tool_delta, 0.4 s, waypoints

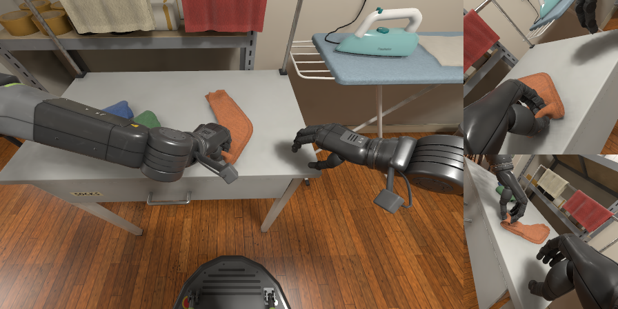R 183 375 257, -28 92 28, -65 -39 65, 40, tips 15 19 125, 21 74 125, 4 75 125, -13 75 122, -27 77 109. L -28 410 289, 9 98 18, -44 20 -88, 7, tips 15 -37 125, 21 -60 126, 4 -57 126, -13 -50 122, -28 -53 109. Base. Head 0 46. Camera 1253, 0 82 57, 100 0 0

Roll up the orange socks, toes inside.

R500500500t500500499i500500500m500500500r500501500l500500500 L500497501500500500493t500495499i500510500m500509499r500503500l500503500 B500500500
